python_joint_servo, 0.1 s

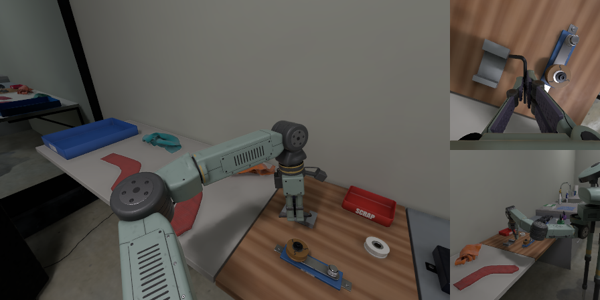R joints -45 101 79 98 68 92 35, 716 -94 84, -6 -20 -98, -100 1 6, 5. Torso joints 584. Base. Camera 246 18 523, 87 18 -46, 20 -98 0
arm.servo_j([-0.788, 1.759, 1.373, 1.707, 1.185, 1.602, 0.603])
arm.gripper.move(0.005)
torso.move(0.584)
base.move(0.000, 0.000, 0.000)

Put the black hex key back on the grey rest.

arm.servo_j([-0.799, 1.766, 1.374, 1.772, 1.298, 1.525, 0.648])
arm.gripper.move(0.000)
